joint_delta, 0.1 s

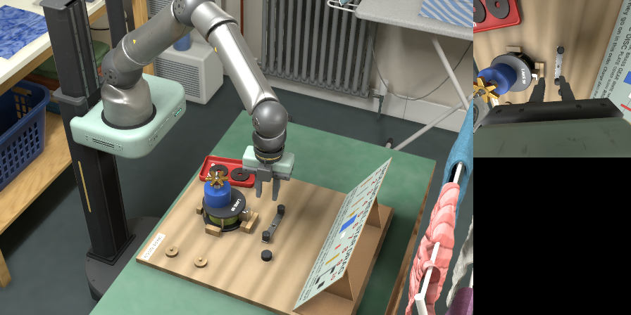R joints 5 41 -30 79 21 67 44, 589 -240 130, -1 0 -100, 99 15 -1, 28. Torso joints 528. Camera 992 -1269 1190, -32 69 -65, 91 42 -1

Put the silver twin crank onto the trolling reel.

R501544505488525468541500
